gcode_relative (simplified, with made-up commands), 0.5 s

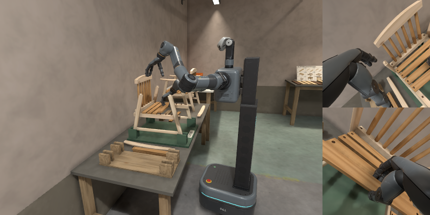R 557 77 251, 2 1 -100, 99 16 2, 31, tips 16 22 123, 26 69 125, 6 69 124, -15 69 121. L 530 294 549, 0 0 -100, -100 0 0, 96, tips 17 13 122, 29 -106 123, 6 -107 125, -18 -107 121. Base. Camera -181 1557 703, 45 -85 -27, -89 -46 -4

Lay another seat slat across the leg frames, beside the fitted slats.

T1 G91 G1 X0.1 Y0.0 Z-8.2 A0.1 B-0.2 C-0.2 S16.3
T1 M100 (thumb) -0.9 -7.9 2.4
T1 M100 (index) 0.9 4.8 1.5
T1 M100 (middle) 0.0 2.8 0.6
T1 M100 (ring) 0.1 1.3 0.7
